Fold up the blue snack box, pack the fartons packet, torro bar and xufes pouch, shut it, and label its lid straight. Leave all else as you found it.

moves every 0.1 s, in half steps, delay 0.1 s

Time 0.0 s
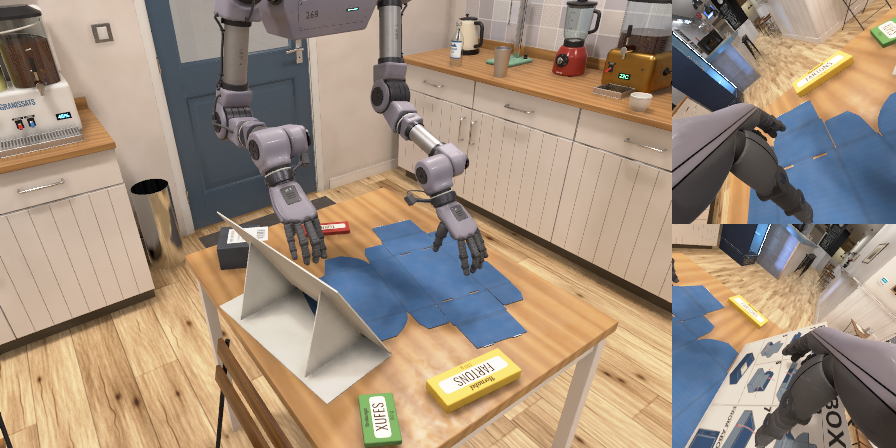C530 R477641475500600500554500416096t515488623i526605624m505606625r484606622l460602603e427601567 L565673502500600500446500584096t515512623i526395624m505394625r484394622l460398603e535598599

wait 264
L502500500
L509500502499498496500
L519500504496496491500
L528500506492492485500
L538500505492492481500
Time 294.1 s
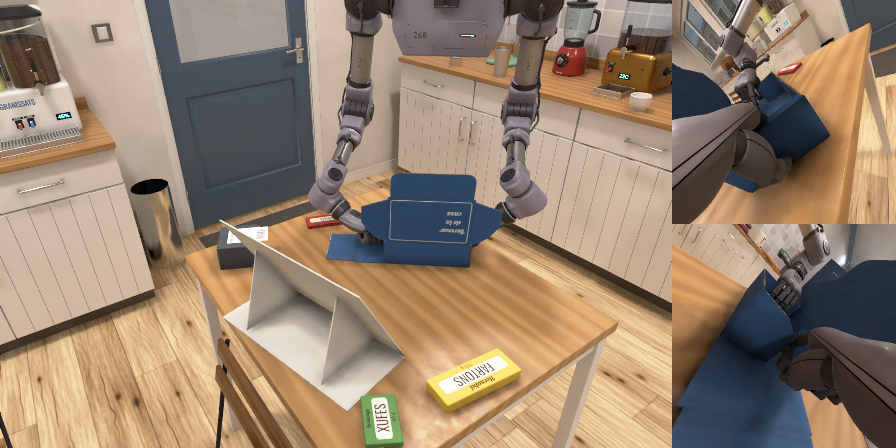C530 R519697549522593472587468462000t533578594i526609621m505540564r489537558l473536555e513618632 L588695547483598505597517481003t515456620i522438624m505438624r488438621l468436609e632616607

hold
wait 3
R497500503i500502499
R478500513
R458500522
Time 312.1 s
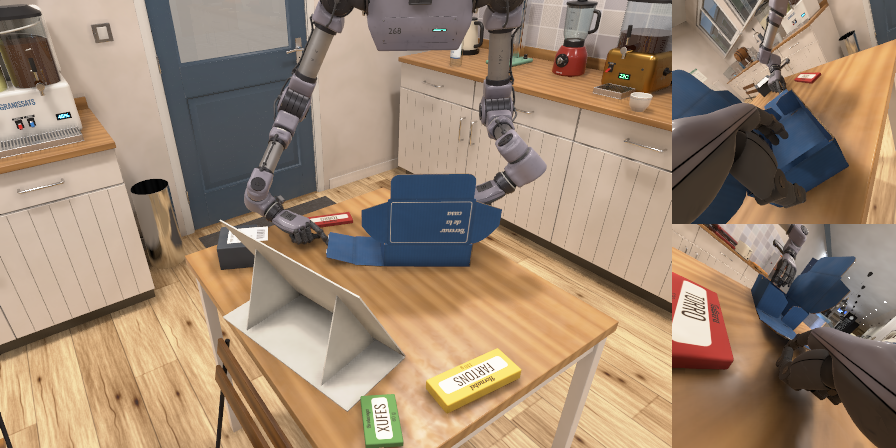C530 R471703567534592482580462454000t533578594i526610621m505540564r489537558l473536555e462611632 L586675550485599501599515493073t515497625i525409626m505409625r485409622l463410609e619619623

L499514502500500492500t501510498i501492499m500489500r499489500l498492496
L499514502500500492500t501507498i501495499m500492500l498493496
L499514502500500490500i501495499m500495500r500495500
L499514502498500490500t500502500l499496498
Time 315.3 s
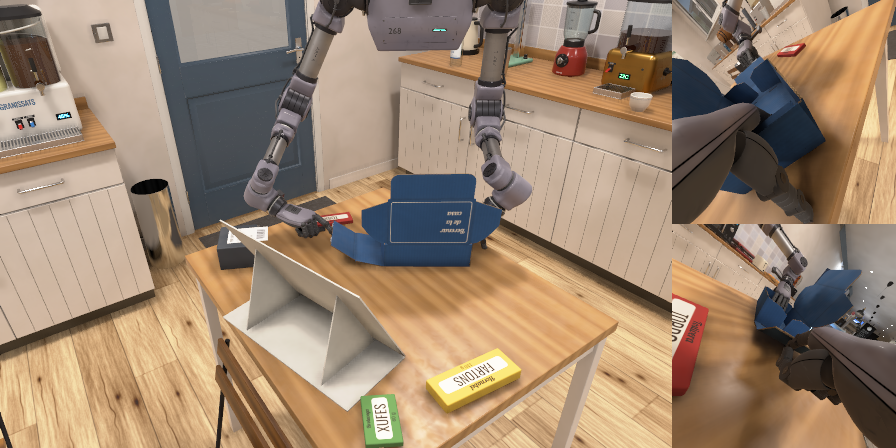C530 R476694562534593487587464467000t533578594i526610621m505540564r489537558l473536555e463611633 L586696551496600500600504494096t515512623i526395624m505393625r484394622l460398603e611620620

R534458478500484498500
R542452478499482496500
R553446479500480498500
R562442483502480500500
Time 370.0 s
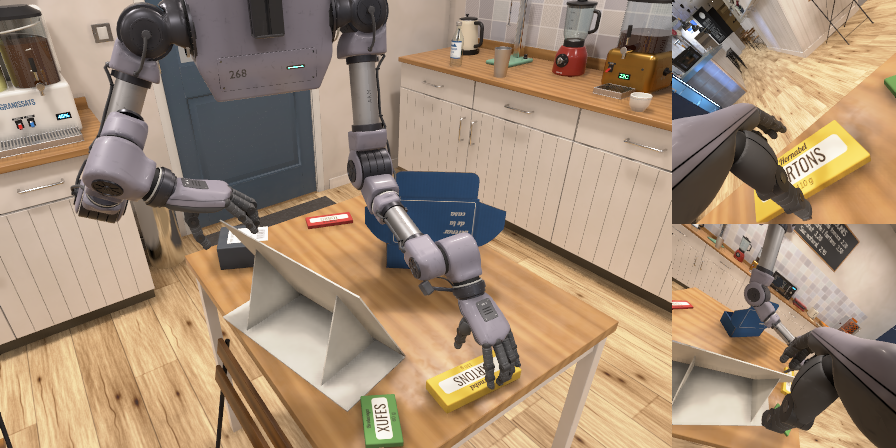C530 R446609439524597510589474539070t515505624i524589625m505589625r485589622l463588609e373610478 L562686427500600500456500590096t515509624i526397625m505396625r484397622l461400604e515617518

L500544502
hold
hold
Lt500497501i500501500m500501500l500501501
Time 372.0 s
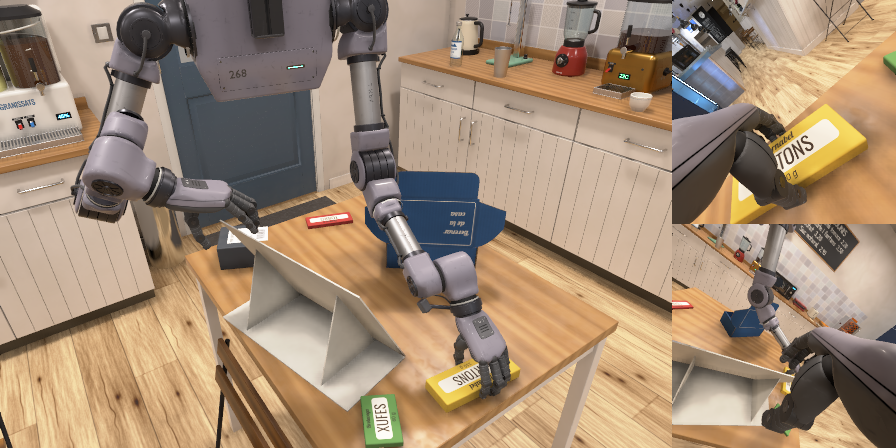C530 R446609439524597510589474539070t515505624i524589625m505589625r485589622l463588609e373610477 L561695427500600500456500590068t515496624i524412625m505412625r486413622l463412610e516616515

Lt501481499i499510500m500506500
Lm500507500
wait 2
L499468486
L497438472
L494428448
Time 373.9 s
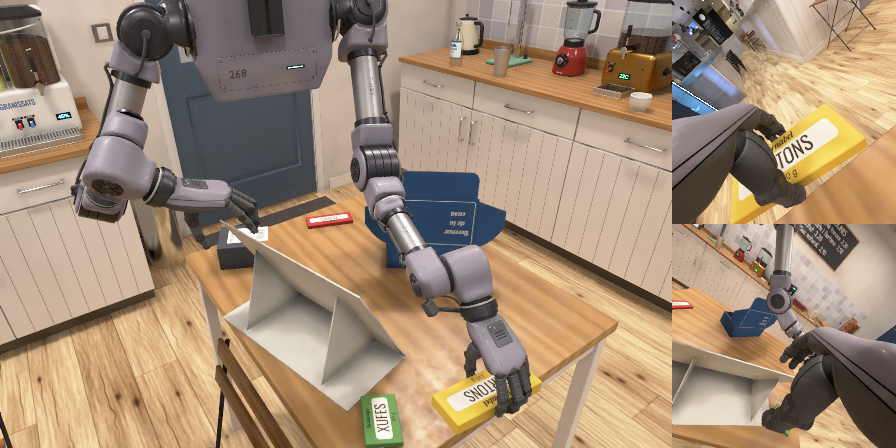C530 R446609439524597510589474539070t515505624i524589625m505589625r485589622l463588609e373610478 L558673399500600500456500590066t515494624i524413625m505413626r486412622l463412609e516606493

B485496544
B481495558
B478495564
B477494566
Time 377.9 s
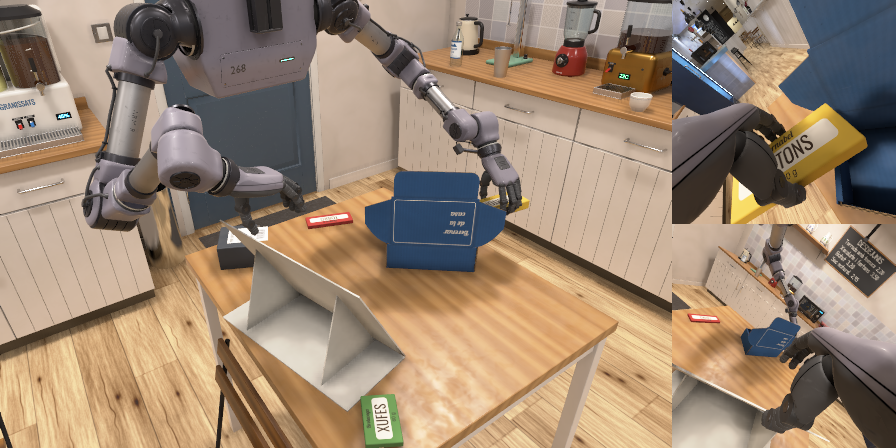C530 R464609452520597517573474563070t515505624i524589625m505589625r485589622l463588609e383610467 L600663548501600500463500593066t515494624i524413625m505413626r486412622l463412609e543577625

L388522494500542502500
L390520495500542502500
L390520495500542502500
L396526496500538500500
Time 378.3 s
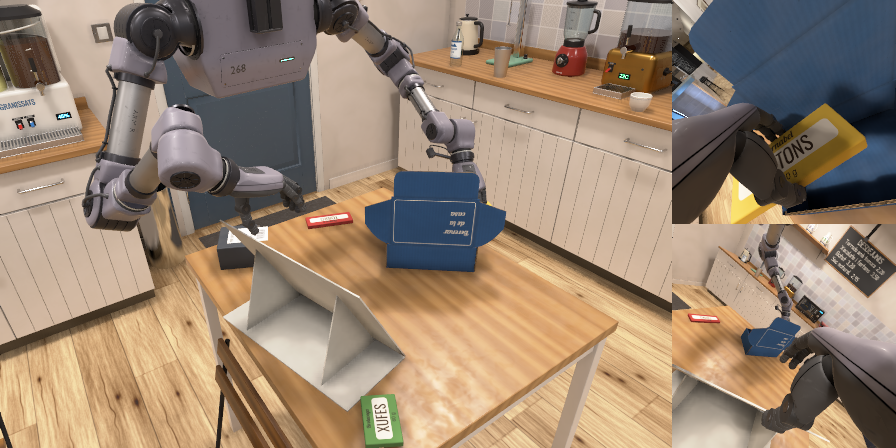C530 R464609452519597517573474563070t515505624i524589625m505589625r485589622l463588609e383610467 L577667547500600500491500600066t515494624i524413625m505413626r486412622l463412609e537578630

L417550495500530500500
L444576497500522502500
L472596496
L491602496498504500500
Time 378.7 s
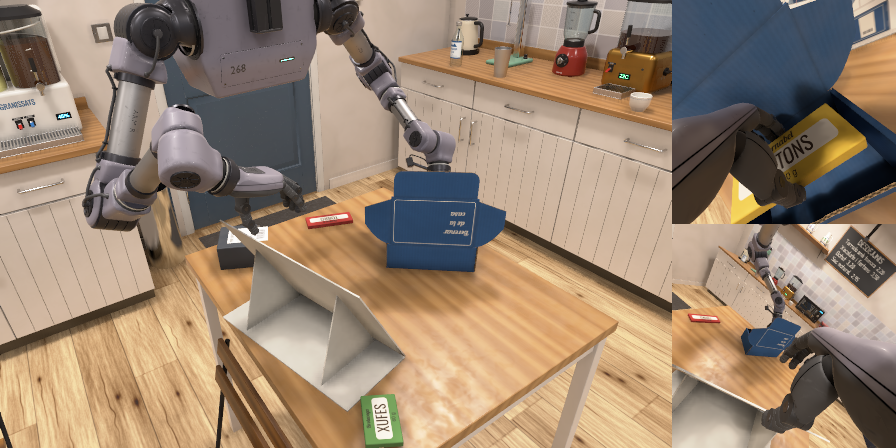C530 R464609452519597517573474563070t515505624i524589625m505589625r485589622l463588609e383610467 L559677547501600501513499599066t515494624i524413625m505413626r486412622l463412609e523589628

L497580497
L500552498t500486500i500507500m500505499
L502520501t500495500i500502500m500502500r500501500
L500506502t500501500i500499500m500499500r500499500
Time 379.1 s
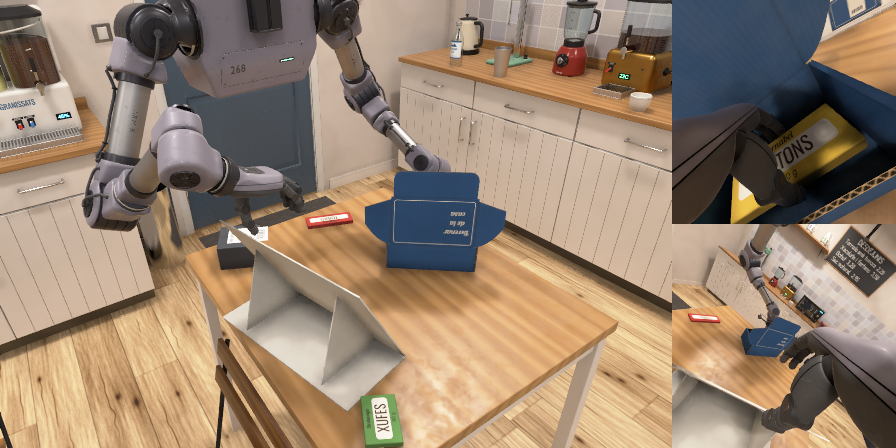C530 R464609452519597517573474563070t515505624i524589625m505589625r485589622l463588609e383610467 L558694546500600500514500599066t515494624i524413625m505413625r486412622l463412609e516601617

Ll500499500
Li500499500m500499500r500499500
Lt501500500i500499500m500499500r500498500l500498499
Lt500502500i500497500m500497500r500496500l499497499
Lt500507500i501494500m500494500r499493500l499494498
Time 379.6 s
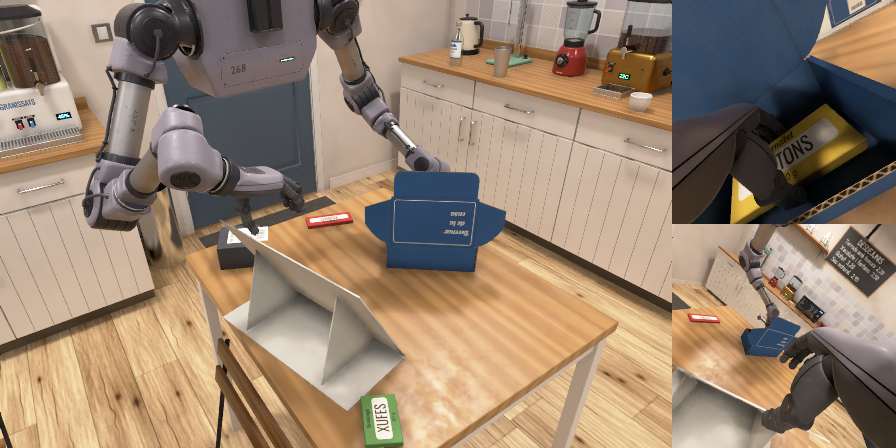C530 R464609452520597517573474563070t515505624i524589625m505589625r485589622l463588609e383610467 L558694546500600500514500599071t515497624i524411625m505411626r485411622l463411609e515602617

Lt500508500i501493500m500493500l499494498
Lt500505500i500496500l499497499
Lt500501500i500498500
Lt500499500
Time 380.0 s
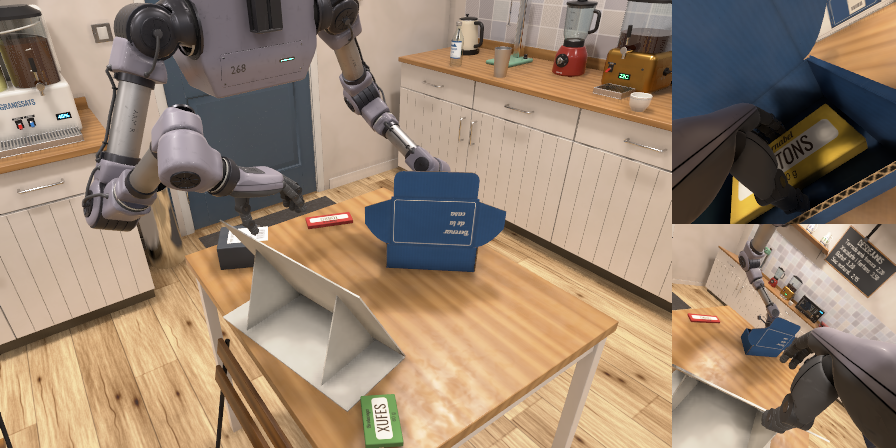C530 R464609452519597517573474563070t515505624i524589625m505589625r485589622l463588609e383610467 L558694546500600500514500599085t515504624i525404626m505404626r485404622l462405607e515602617

hold
Lt500499500
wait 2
L502464500
L502428501
L501410504
L497412505
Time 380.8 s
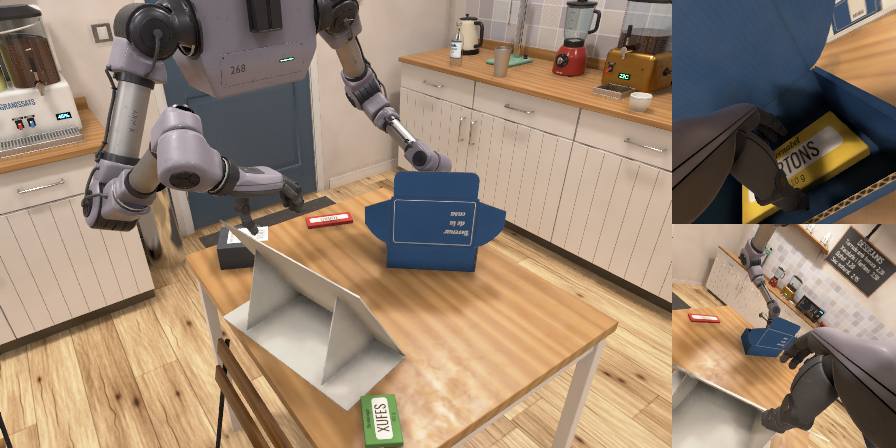C530 R464609452520597517573474563070t515505624i524589625m505589625r485589622l463588609e383610467 L558687546501600500514500599084t515503624i525404625m505404626r485404622l462405607e518597622

L487416513
L480422529
L468436547
L461448550
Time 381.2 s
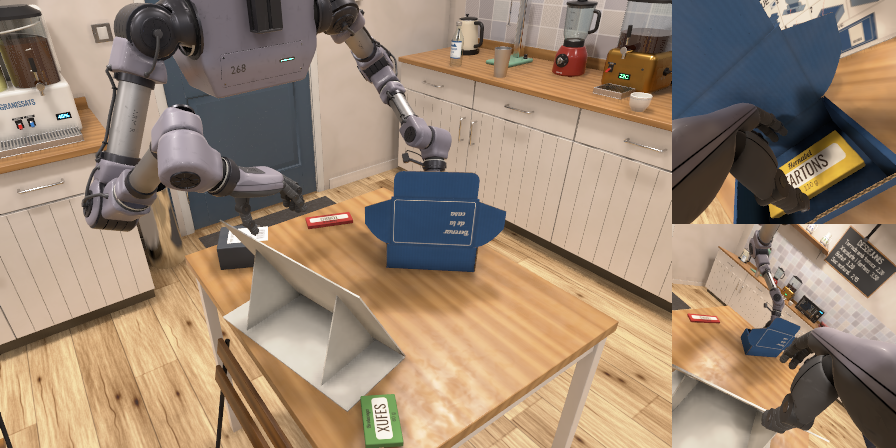C530 R464609452520597517573474563070t515505624i524589625m505589625r485589622l463588609e383610467 L556670549501600500514500599084t515503624i525404625m505404626r485404622l462405607e528579634

L469470532
hold
hold
L500500502
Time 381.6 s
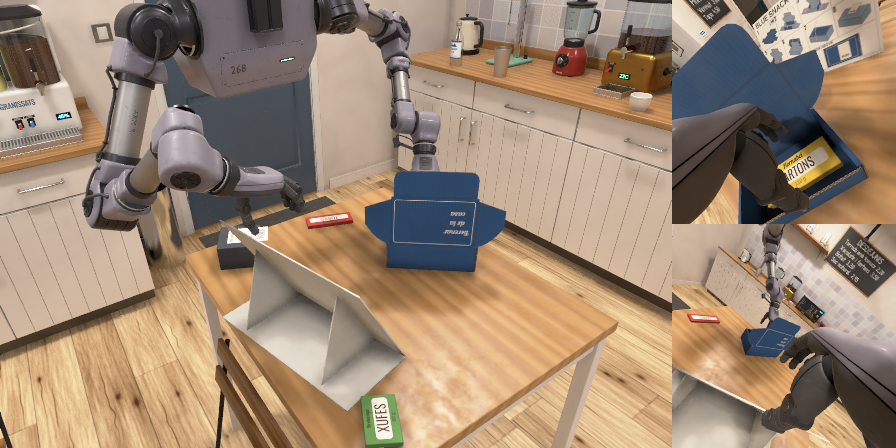C530 R464609452520597517573474563070t515505624i524589625m505589625r485589622l463588609e383610467 L550663556500600500514500599084t515503624i525404625m505403626r485404622l462405607e538561638

hold
hold
B499500501
B491499510
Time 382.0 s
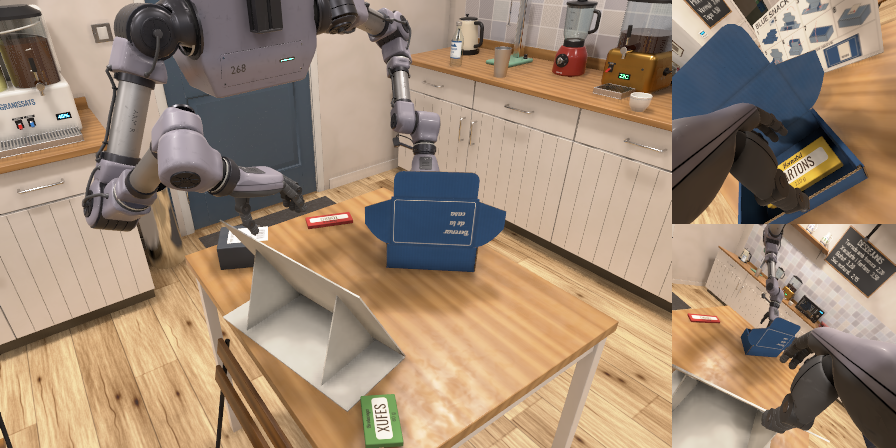C530 R464609452520597517573474563070t515505624i524589625m505589625r485589622l463588609e383610467 L550663556500600500514500599084t515503624i525404625m505403626r485404622l462405607e538560638

B477498525
B461496543
B449495556
B443494563
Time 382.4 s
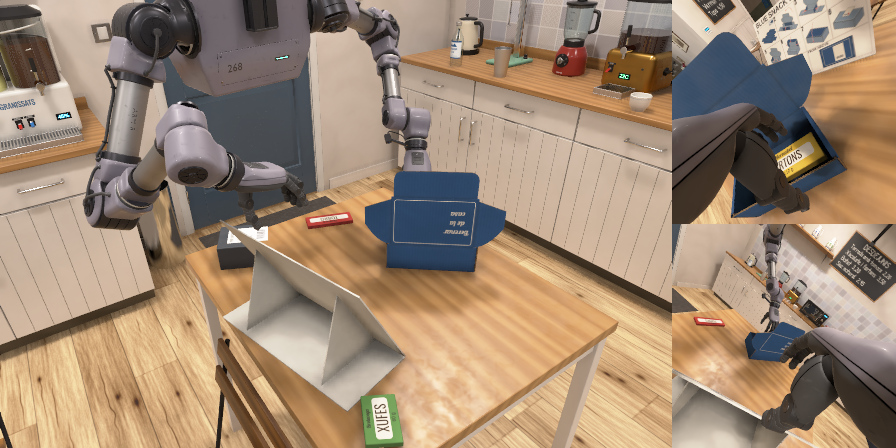C530 R464609459518597518569474568070t515505624i524589625m505589625r485589622l463588609e382610469 L544663568500600500508500600084t515503624i525404625m505403626r485404622l462405607e527560649

B445494561
B453494552
B466496538
B482498521
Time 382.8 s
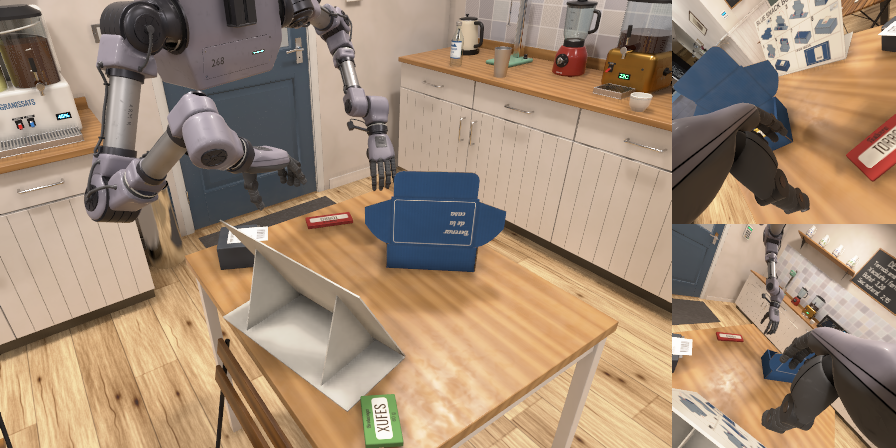C530 R462610480515597521556474579070t515505624i524589625m505589625r485589622l463588609e380610475 L522663601500600500491500600084t515503624i525404625m505403626r485404622l462405607e492560677

hold
hold
hold
hold
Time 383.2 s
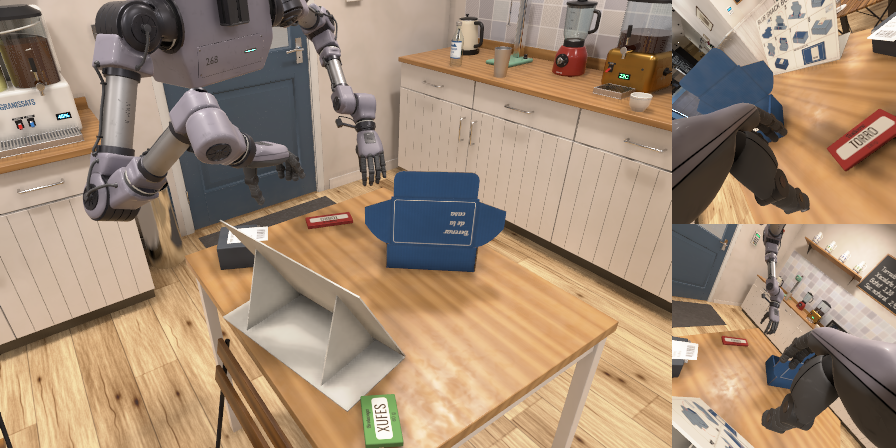C530 R461609483514597521553474581070t515505624i524589625m505589625r485589622l463588609e379610476 L517663607501600500487500599084t515503624i525404625m505403626r485404622l462405607e483560682

hold
hold
L470518493500498500500
L439534486500494500500
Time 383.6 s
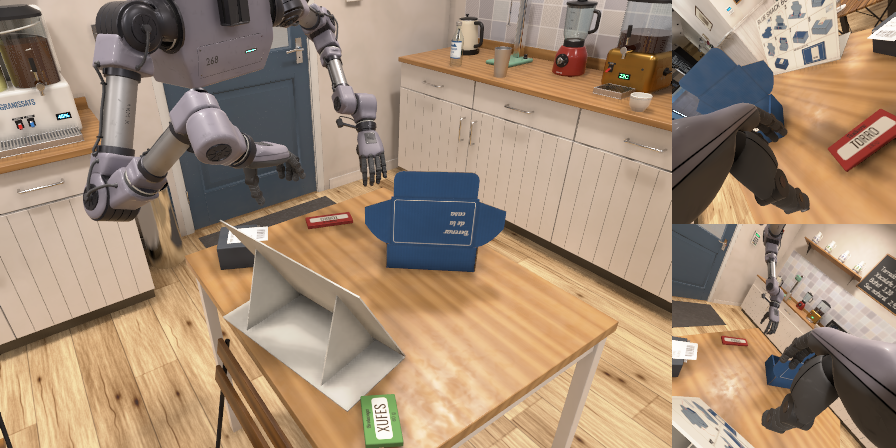C530 R461609483514597521553474581070t515505624i524589625m505589625r485589622l463588609e379610476 L517663607500600500488500599084t515503624i525404625m505403626r485404622l462405607e484560682

L418544476
L423544477500494500500
L427542476500494500500
L425542477500492502500
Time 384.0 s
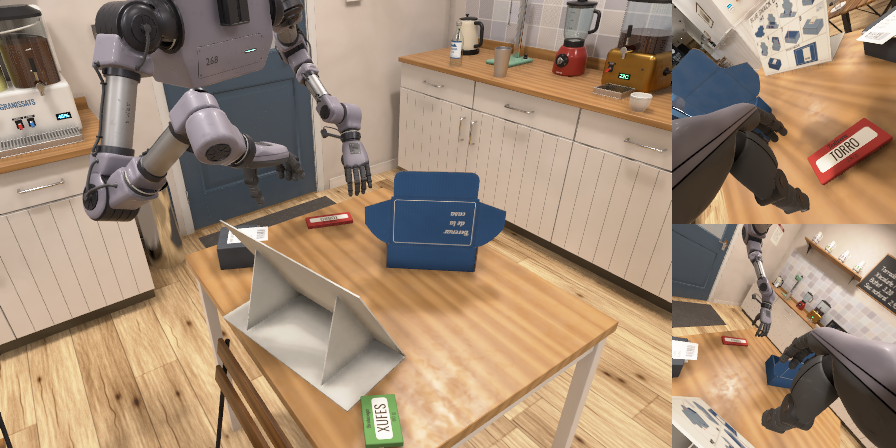C530 R461609483514597521553474581070t515505624i524589625m505589625r485589622l463588609e379610476 L503671603501600500484500599084t515503624i525404625m505403626r485404622l462405607e456578677

L425542479500494500500
L429540480500494500500
L454526488
L483510496
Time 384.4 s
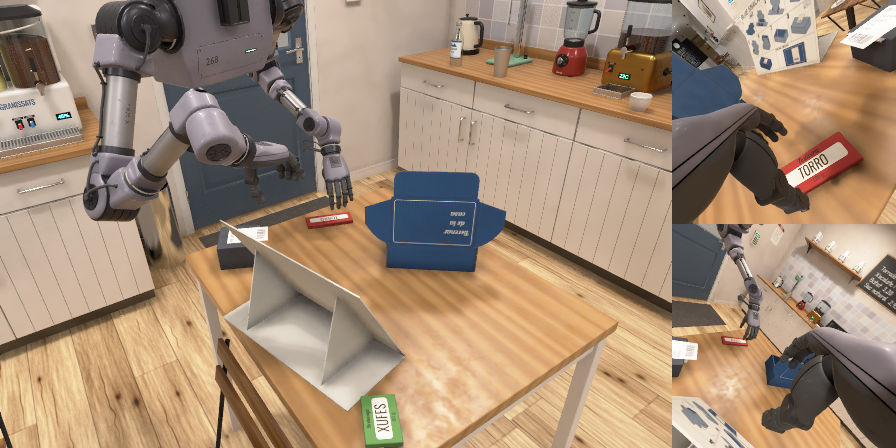C530 R461609483514597521553474581070t515505624i524589625m505589625r485589622l463588609e379610476 L488679598501600500479500598084t515503624i525404625m505403626r485404622l462405607e432587664

hold
hold
L498530499
L497560497500502500500
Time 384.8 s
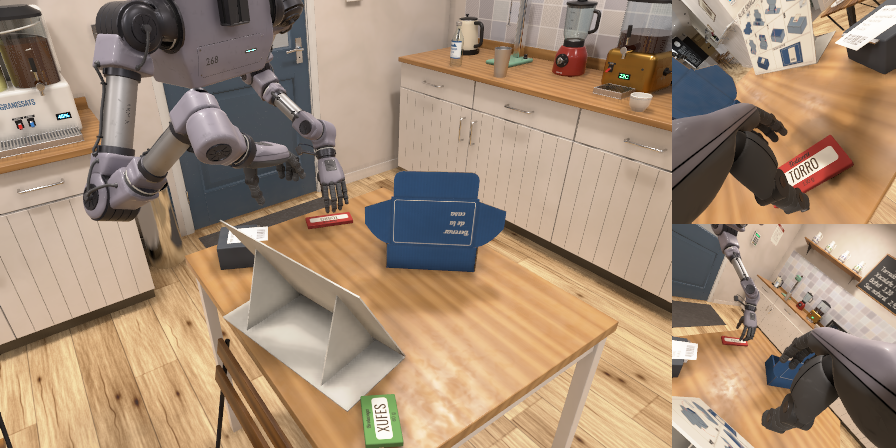C530 R461609483514597521553474581070t515505624i524589625m505589625r485589622l463588609e379610476 L486681598500600500479500598084t515503624i525404625m505403626r485404622l462405607e429588662

L499574494500504500500
L500568498
L500544502
hold
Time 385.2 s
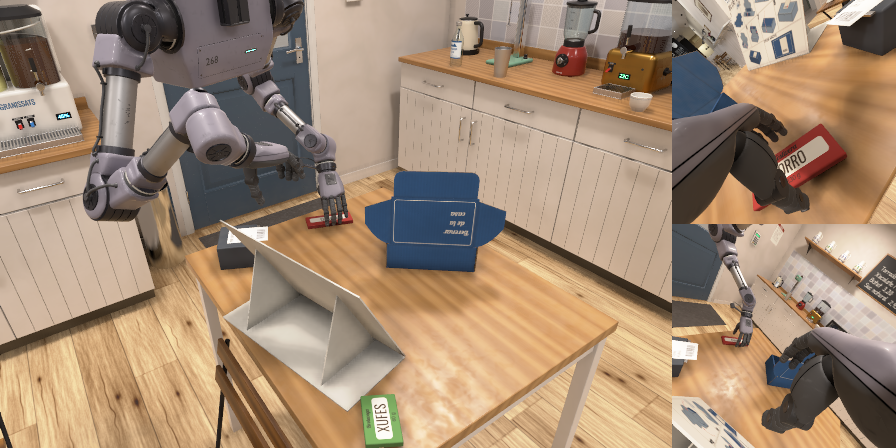C530 R461609483514597521553474581070t515505624i524589625m505589625r485589622l463588609e379610476 L485694597500600500481500598084t515503624i525404625m505403626r485404622l462405607e430595655

L500500500
L500500500t500498500i500502500m500501500r500501500l500501501
Lt500494500i500505500m500505500r500504500l501504502
hold
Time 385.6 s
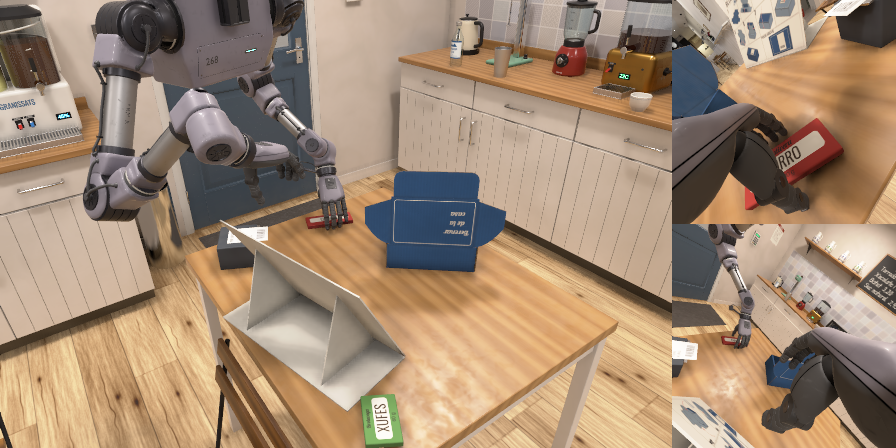C530 R461609483514597521553474581070t515505624i524589625m505589625r485589622l463588609e379610476 L485696597500600500481500598082t515502624i525405626m505404625r485404622l462406607e430596654

Lt500495500i500505500m500505500r500504500
Lt500495500i500505500m500505500r500504500l501503501
Lt500495500i500505500m500505500r500504500l501504501
Lt500495500i500505500m500505500r500504500l501504500
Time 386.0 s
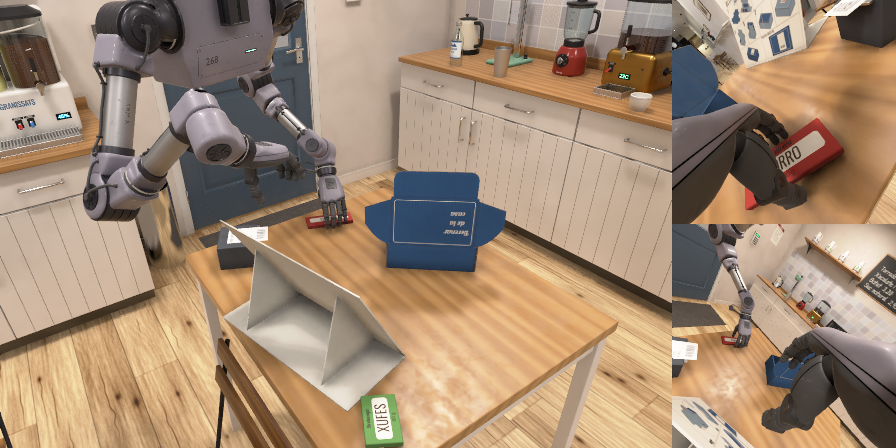C530 R461609483514597521553474581070t515505624i524589625m505589625r485589622l463588609e379610476 L485696597500600500481500598069t515495624i524411625m505410625r485410622l463412609e430596654

Lt500495500i500505500m500505500r500504500l501503500
Lt500495500i500505500m500505500r500504500l500500499
Lt500495500i500505500m500505500r500505500l500498498
Lt500496500i500505500m500505500r500505500
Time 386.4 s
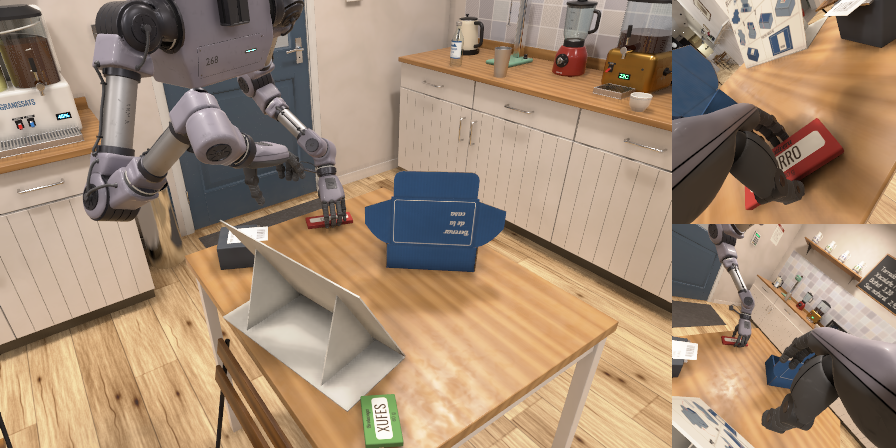C530 R461609483514597521553474581070t515505624i524589625m505589625r485589622l463588609e379610476 L485696597500600500481500598058t515489624i524417625m505416625r486415622l465419611e430596654

Lt500501500i500499500m500505500r500505500
Lt500496500i500501500m500501500r501506500l500501499
Lt500489499i500504499m500501499l501506500
Lt501481498i499509499m500502499r500502499
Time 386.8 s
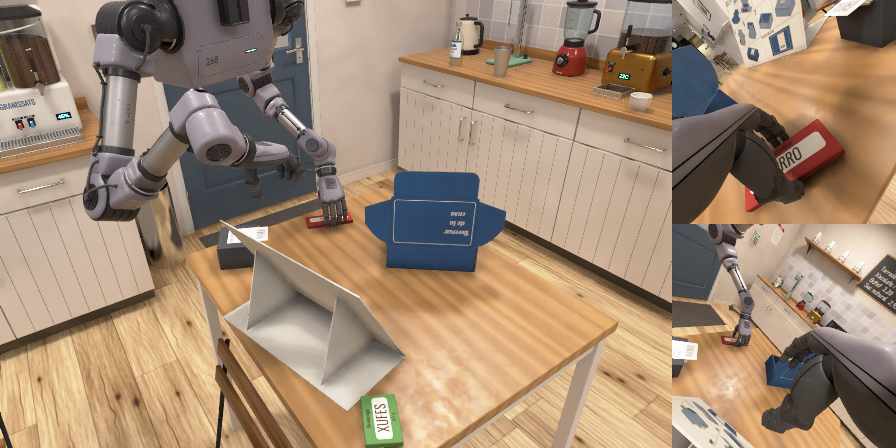C530 R461609483514597521553474581070t515505624i524589625m505589625r485589622l463588609e379610476 L485696597500600500481500598056t515489624i524418625m505419626r486420622l465418609e430596654

Lt501481497m500503499
Lt501481497i499509499m500505499l500502500
hold
Lt501482498l500501500
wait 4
L501500498
hold
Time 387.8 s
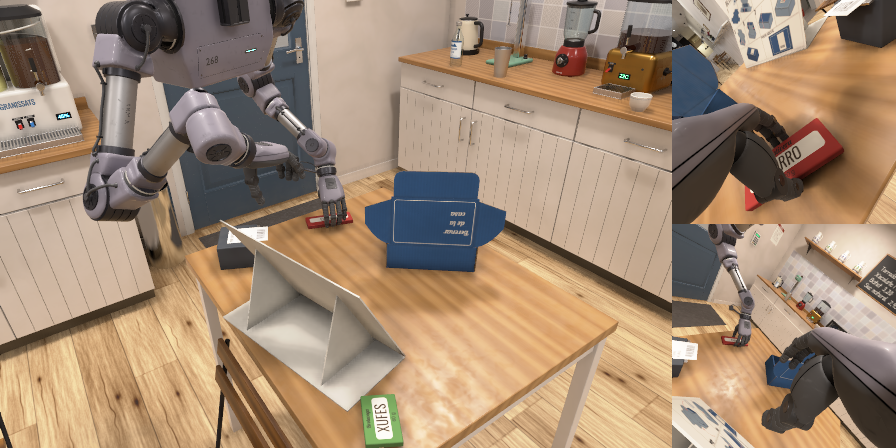C530 R461609483514597521553474581070t515505624i524589625m505589625r485589622l463588609e379610476 L485696598500600500481500598053t515487624i524419625m505418625r486418621l466424609e430596654

hold
hold
L512462491500502500500
L530426481500504500500
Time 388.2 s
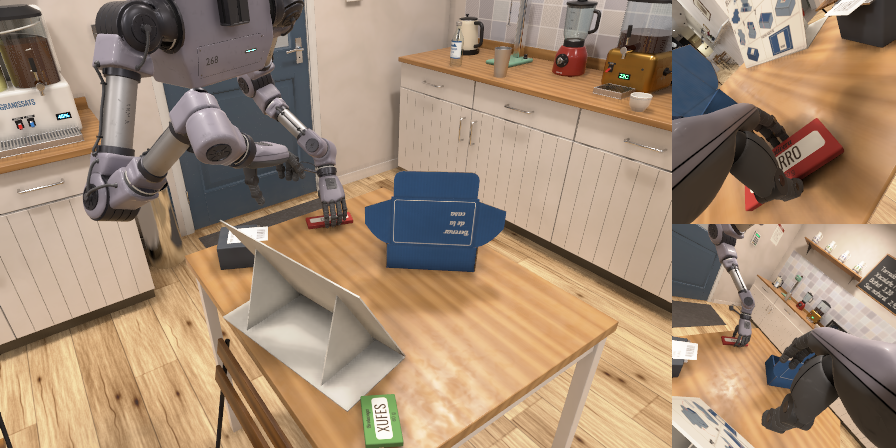C530 R461609483514597521553474581070t515505624i524589625m505589625r485589622l463588609e379610476 L485696597500600500481500598053t515487624i524419625m505418625r486418621l466424609e430596654

L553416465500506500500
L569432455500508500500
L580442446500510500500
L580442446500512500500
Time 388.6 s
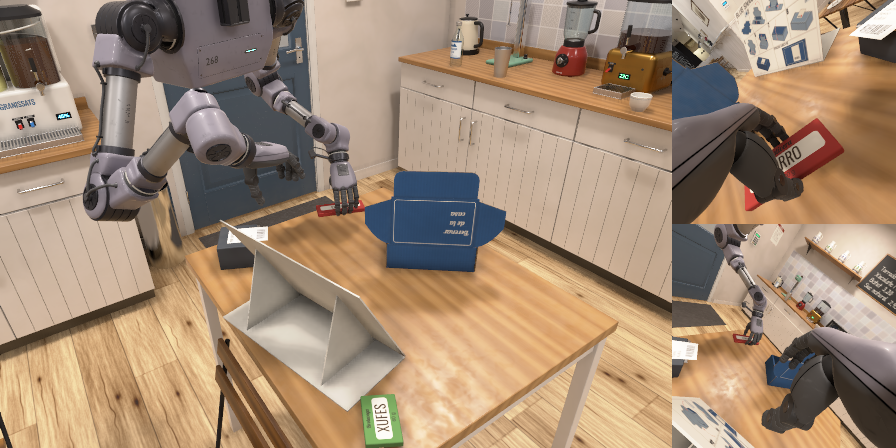C530 R461609483514597521553474581070t515505624i524589625m505589625r485589622l463588609e379610476 L497680590500600500485500599053t515487624i524419625m505418625r486418621l466424609e436596657

L580442446500510500500
L580446446498510500500
L583456441498510500500
L585470441500512500500
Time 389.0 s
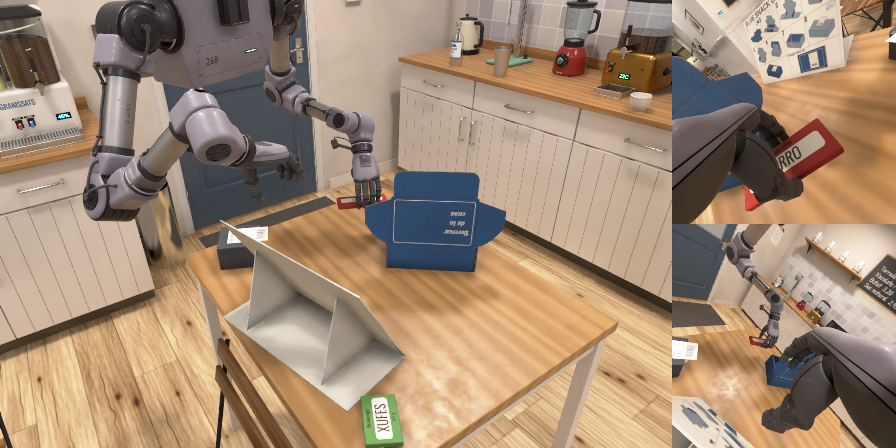C530 R461609483514597521553474581070t515505624i524589625m505589625r485589622l463588609e379610476 L513669578500600500493500600053t515487624i524419625m505418625r486418621l466424609e451603653

L586488437500512500500
L589500434500512500500
L591508433500512500500
L589508434500512500500
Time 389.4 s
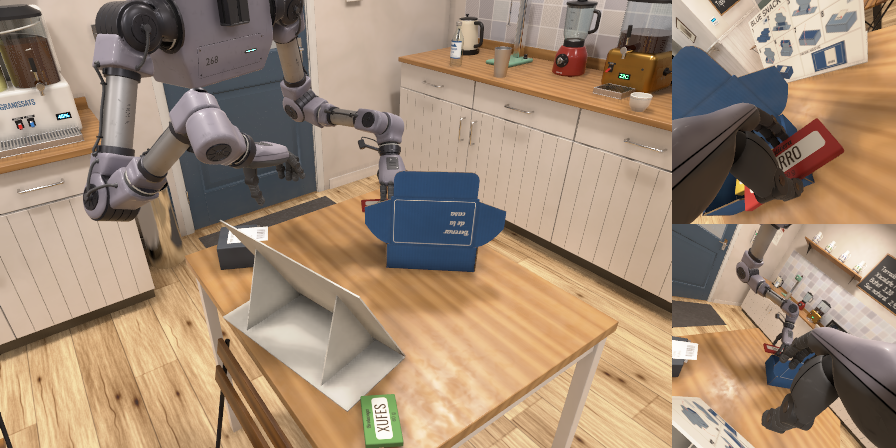C530 R461609483514597521553474581070t515505624i524589625m505589625r485589622l463588609e379610476 L532667565500600500502500600053t515487624i524419625m505418625r486418621l466424609e467612638

L589510434500512498500
L588510436500512498500
L582522440500510498500
L575536445500510498500
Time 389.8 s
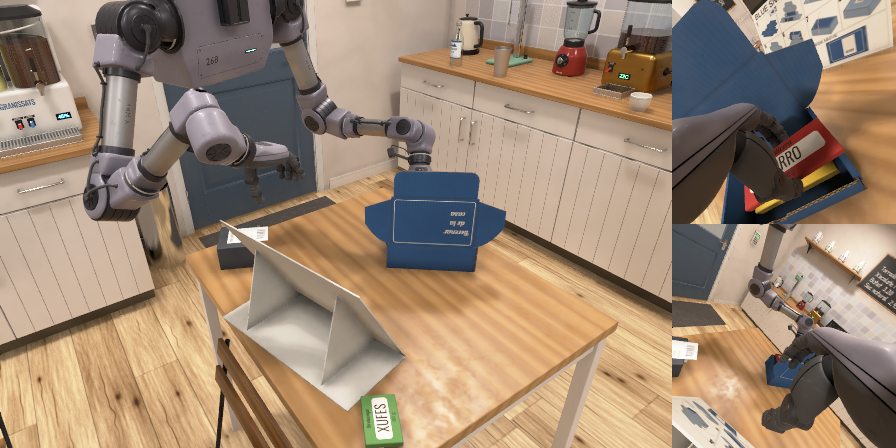C530 R461609483514597521553474581070t515505624i524589625m505589625r485589622l463588609e379610476 L550670552499600500511500599053t515487624i524419625m505418625r486418621l466424609e483616617

L547568464
L519588485
L499580502
L499550502t500486499i499507500m500504500r500502500
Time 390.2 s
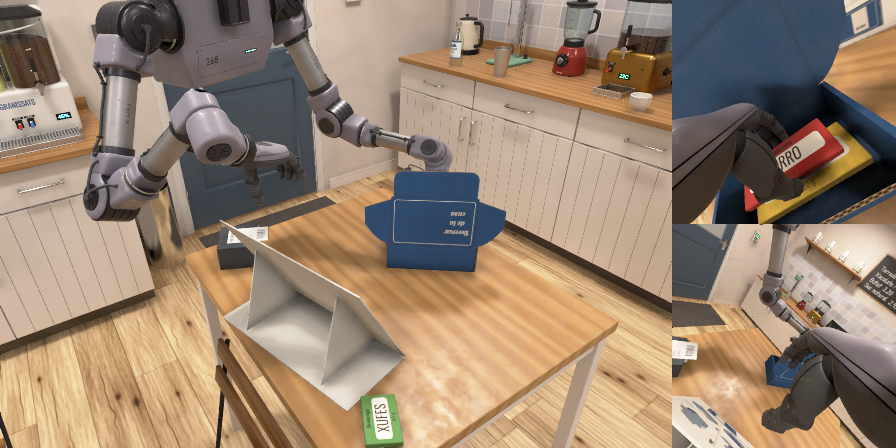C530 R461609483514597521553474581070t515505624i524589625m505589625r485589622l463588609e379610476 L558684546499600500514500599053t515487624i524419625m505418625r486418621l466424609e494613602

L500522502t500495500i500502500m500501500r500501500
L500508502502500500500t500501500i500499500m500499500r500499500
L499502502l500499500
Lt500501500i500499500m500499500r500499500l500498500
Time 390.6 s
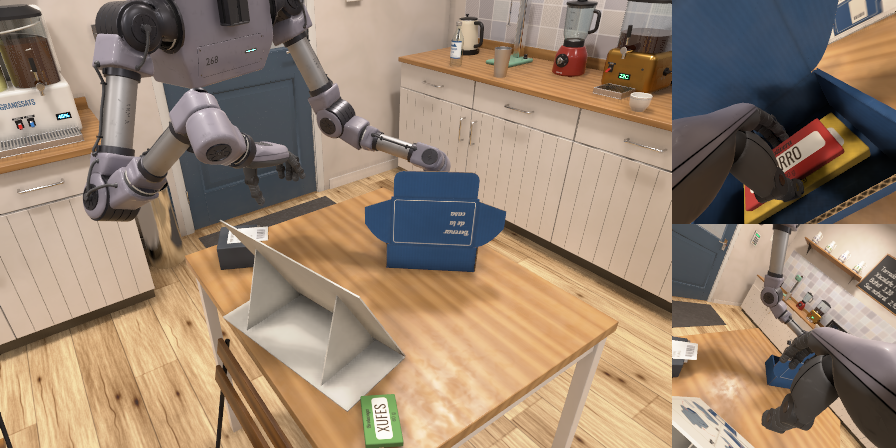C530 R461609483514597521553474581070t515505624i524589625m505589625r485589622l463588609e379610476 L558689546500600500514500599056t515488625i524418625m505417625r486418622l466424609e495613599

Li500499500m500499500r500499500
Lt500503500i500497500m500497500r500497500l499496500
Lt500507500i501494500m500494500r499493500l498492500
Lm500494500
Lm500496500r500496500
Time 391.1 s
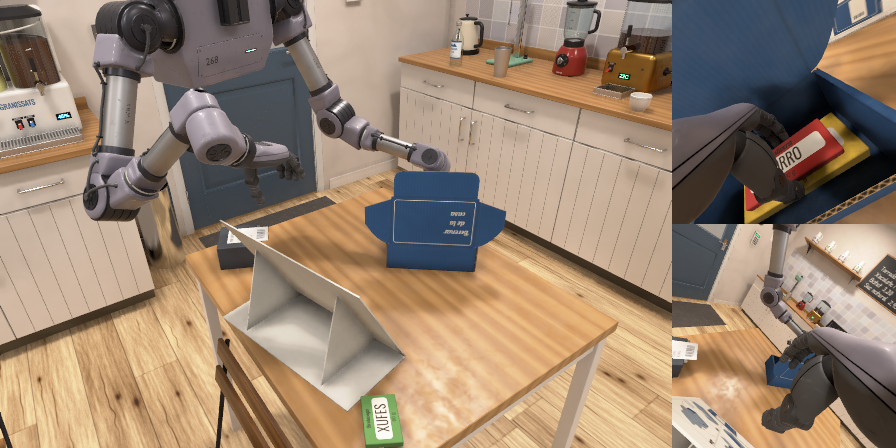C530 R461609483514597521553474581070t515505624i524589625m505589625r485589622l463588609e379610476 L558689546500600500514500599062t515491625i524414625m505414625r486414622l465419609e495613599

Lm500499500
hold
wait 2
L500456500
L504412501
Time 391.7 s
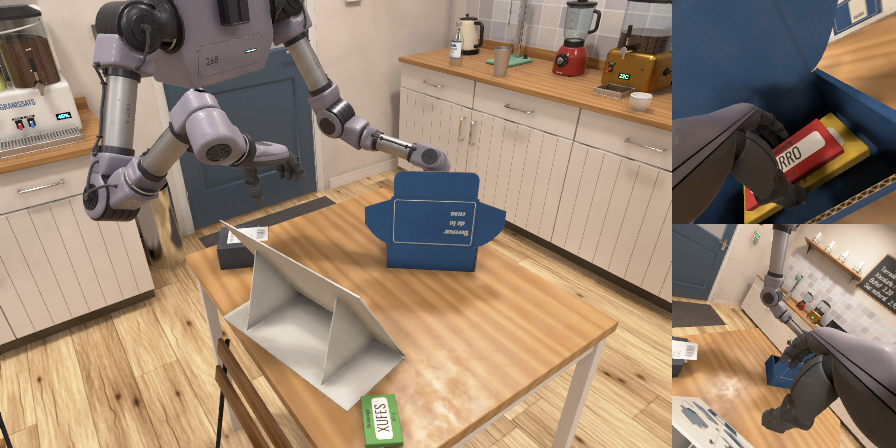C530 R461609483514597521553474581070t515505624i524589625m505589625r485589622l463588609e379610476 L558688546500600500514500599070t515496625i524411625m505411625r485411622l464414609e495613599

L519390504
L537398508
L558406511
L573416514
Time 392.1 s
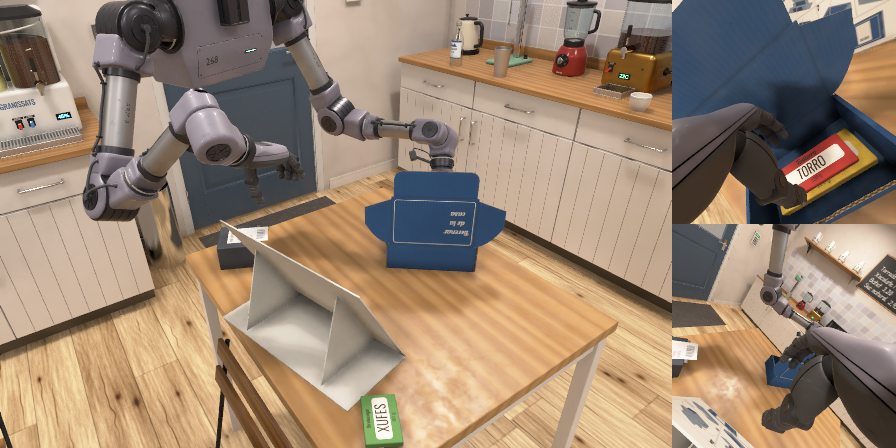C530 R461609483514597521553474581070t515505624i524589625m505589625r485589622l463588609e379610476 L563667547500600500514500599070t515496625i524411625m505411625r485410622l464414609e496613605

L582422516
L584424517
L580428518
L581428512
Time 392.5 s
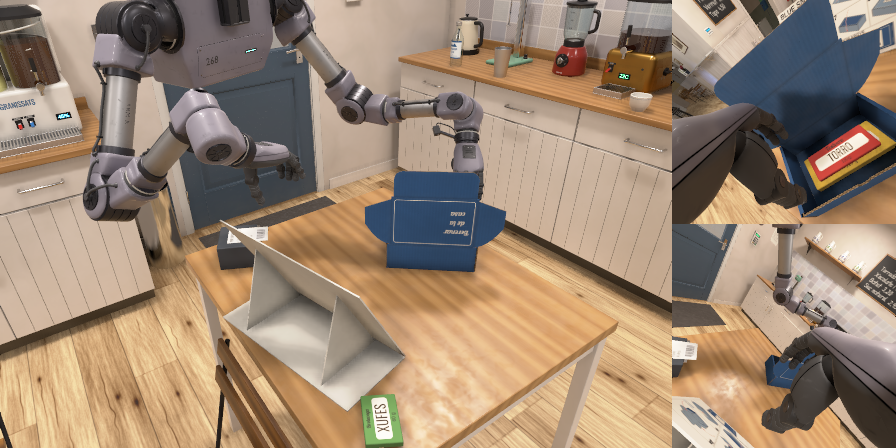C530 R461609483514597521553474581070t515505624i524589625m505589625r485589622l463588609e379610476 L579651551500600500514500599070t515496625i524411625m505411625r485410622l464414609e510605605

L579428494
L573432470
L557444437
L537458413
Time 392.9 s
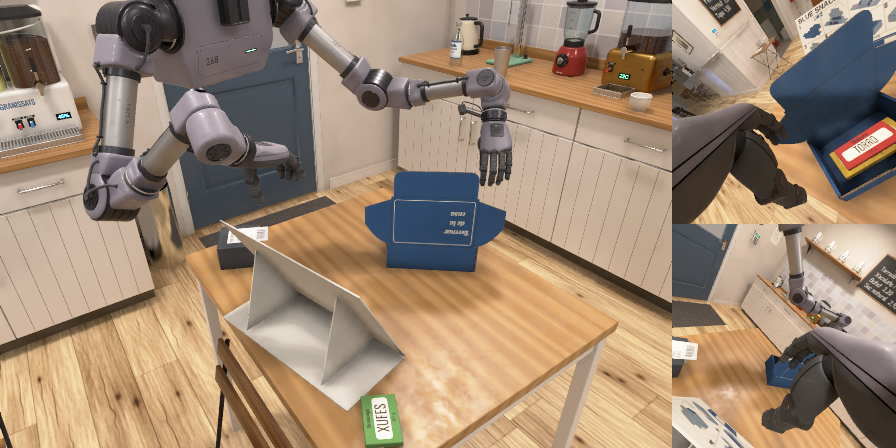C530 R461609483514597521553474581070t515505624i524589625m505589625r485589622l463588609e379610476 L595637548500600500514500599070t515496625i524411625m505411625r485410622l464414609e524593597

L516468395
L500474393
L481478394
L468482399
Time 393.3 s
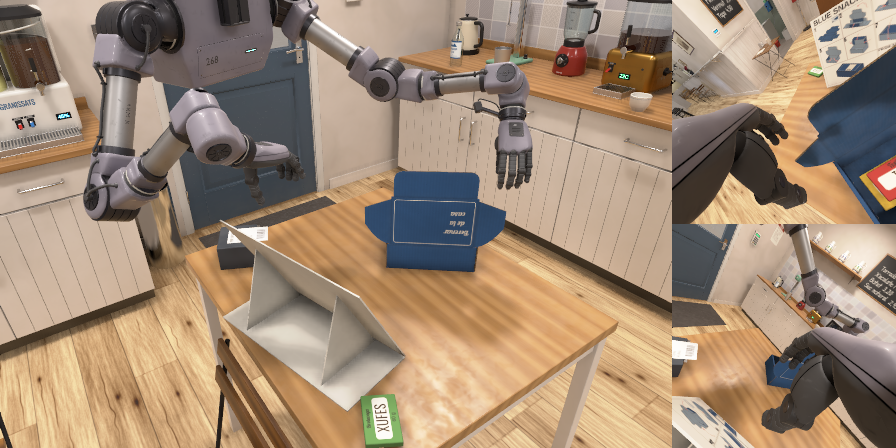C530 R461609483514597521553474581070t515505624i524589625m505589625r485589622l463588609e379610476 L598631527499600500514500599070t515496625i524411625m505411625r485410622l464414609e529581579

L457484397
L453488398
L444504409
L435524425
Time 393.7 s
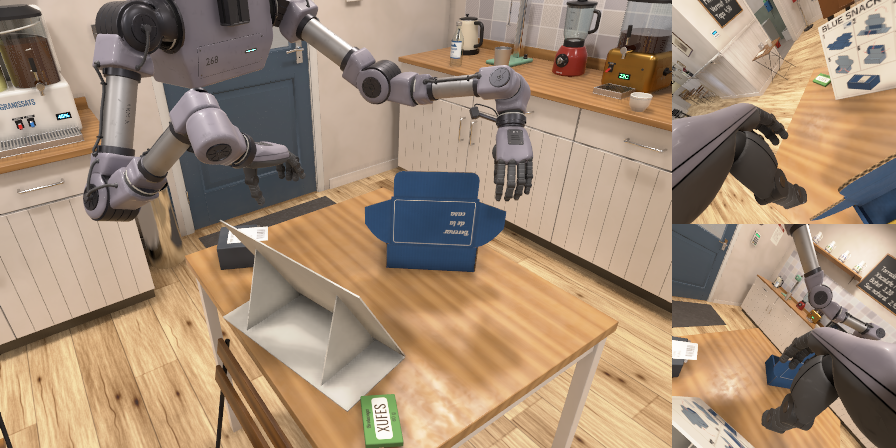C530 R461609483514597521553474581070t515505624i524589625m505589625r485589622l463588609e379610476 L589628506500600500514500599070t515496625i524411625m505411625r485410622l464414609e525579566

L423548444
L419562463
L419572478
L424568483
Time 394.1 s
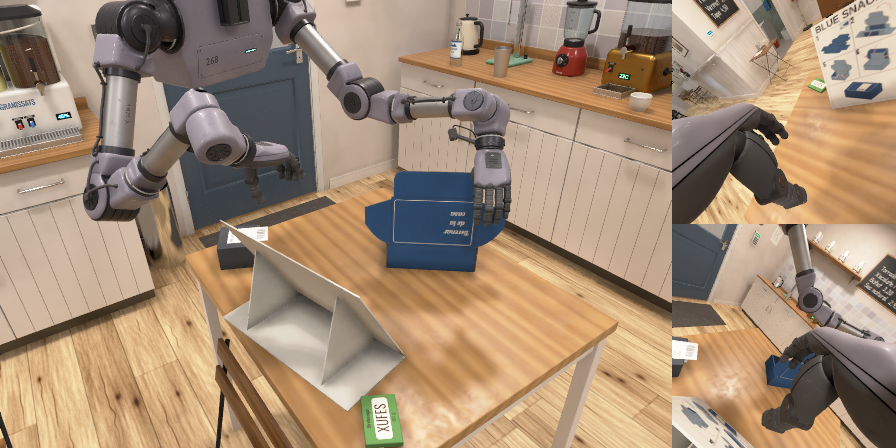C530 R461609483514597521553474581070t515505624i524589625m505589625r485589622l463588609e379610476 L574638495500600500514500599070t515496625i524411625m505411625r485410622l464414609e513587560

L452542489
L481516496
hold
hold
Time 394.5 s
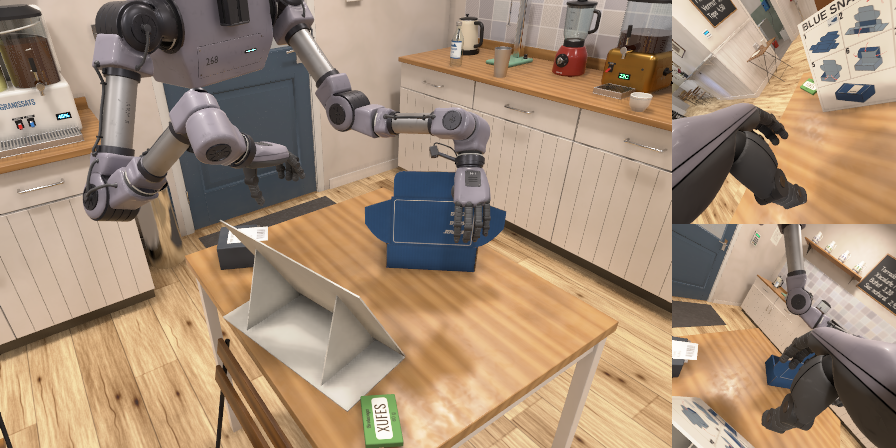C530 R461609483514597521553474581070t515505624i524589625m505589625r485589622l463588609e379610476 L565645494500600500514500599070t515496625i524411625m505411625r485410622l464414609e504595560

hold
L502500500 B502501495
B504502487
B506503478
B509504469
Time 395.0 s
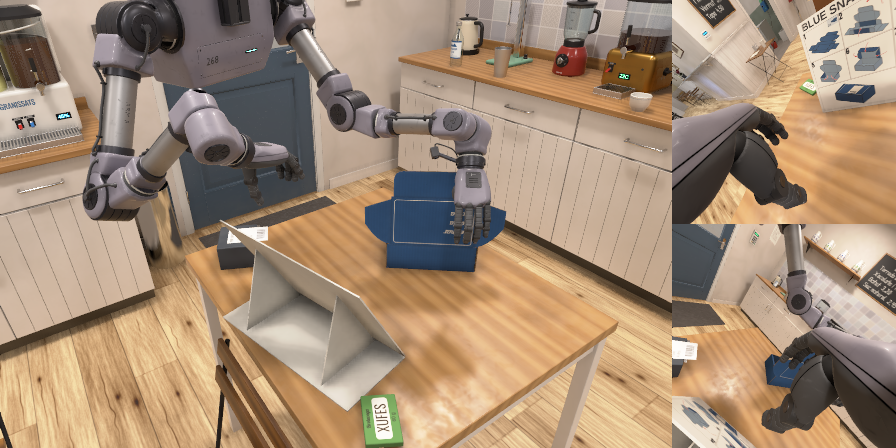C530 R461609482515597521555474580070t515505624i524589625m505589625r485589622l463588609e378610477 L565645491500600500516500599070t515496625i524411625m505411625r485410622l464414609e505595558

B511506460
B514507451
L500500500 B516507444
B518508437
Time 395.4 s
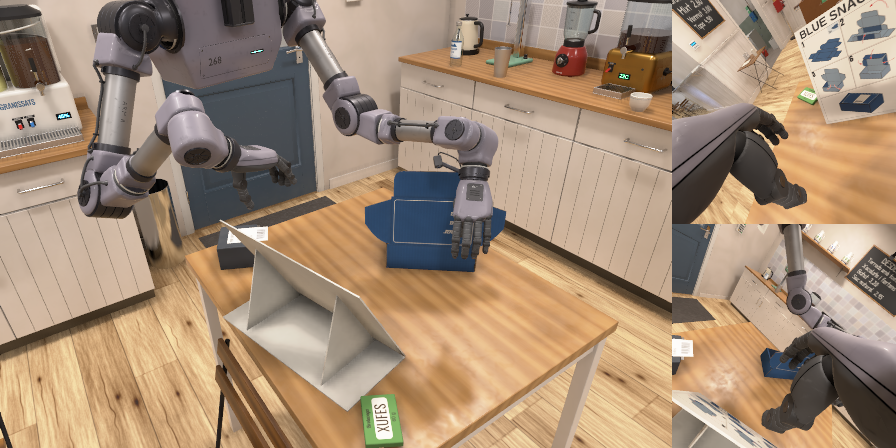C530 R456609477517597520563474573070t515505624i524589625m505589625r485589622l463588609e374610481 L561645475500600500526500596070t515496625i524411625m505411625r485410622l464414609e508595548

B519509432
B521510426
B523510421
B524510417
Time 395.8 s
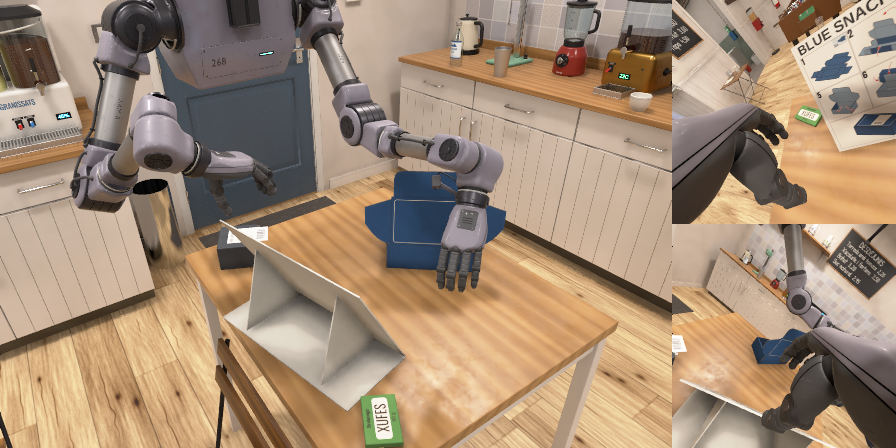C530 R447609470521597516576474560070t515505624i524589625m505589625r485589622l463588609e367610489 L549645448500600501544499590070t515496625i524411625m505411625r485410622l464414609e512595529

B524511415
B524511415
B524511414
B524510415
